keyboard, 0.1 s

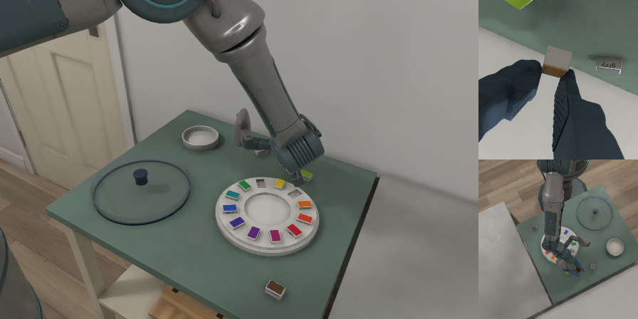R 141 498 718, 9 57 82, -99 0 11, 17. Base. Camera 1336, 3 60 80, 100 -4 0

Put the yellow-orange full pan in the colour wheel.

> d2 r2 s10 e4 x6
